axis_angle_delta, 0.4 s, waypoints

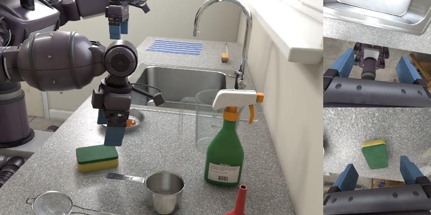R 679 -535 1003, -16 -7 -98, 46 -89 -1, 94. L 552 1 1116, 0 0 -100, 0 -100 0, 94. Camera 888 -1165 1362, -13 90 -41, 99 16 4

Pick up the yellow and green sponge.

right position: -1.0 -0.2 -1.4; rotation: -0.45 0.87 0.19 3.4
left position: 0.0 0.0 0.0
